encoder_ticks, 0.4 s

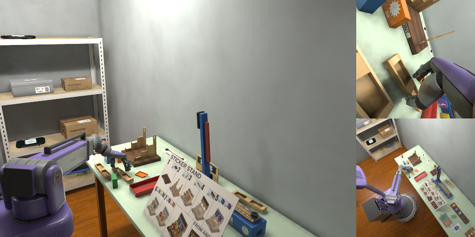R joints -49 79 49 -46 -69 43, 517 333 34, 9 -46 -88, 98 18 0, 44, tips 15 18 122, 21 76 123, 4 78 123, -13 78 120, -28 80 107. Torso joints 616. Base. Camera -24 -949 797, 55 77 -31, 82 -58 1
1492,2951,49,1525,1266,2533,44,15,18,122,21,76,123,4,78,123,-13,78,120,-28,80,107,616,0,0,2048

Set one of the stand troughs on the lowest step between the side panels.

1493,2936,51,1521,1278,2544,35,15,21,122,21,70,123,4,70,123,-13,69,120,-28,75,108,616,0,0,2048
